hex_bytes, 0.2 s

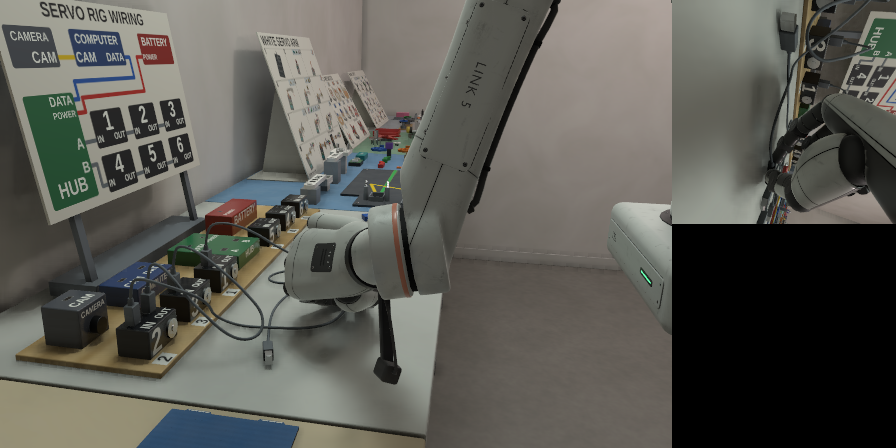R 24 320 756, 32 50 80, -93 0 37, 0, tips 28 54 175, 32 86 177, 8 53 98, -14 52 85, -30 52 79. Base. Camera 344, 0 28 96, 100 -1 0

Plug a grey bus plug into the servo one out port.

7AD8017D3800800800FFF81C7F6802800800800800800800800800800800800800800800800
